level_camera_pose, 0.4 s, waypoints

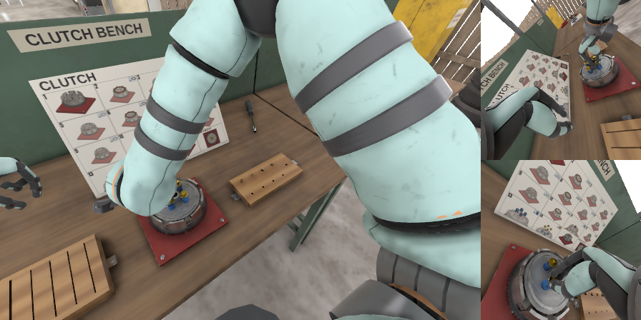R -150 423 282, 0 100 0, -9 0 100, 6, tips 14 29 104, 21 45 105, 6 51 105. L -363 329 210, 1 100 0, -39 1 -92, 5, tips 13 -27 105, 13 -52 106, 6 -37 62. Base. Head -29 41. Camera 550, 4 71 70, 100 -5 0
R462606320500600500491500600006t500500500i500500500m500500500 L409582303501600500461501408005t500500500i500500500m500500500 B500500500 E500500

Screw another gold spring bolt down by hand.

R463606320500600500515500599018t499494501i500511500m500503500
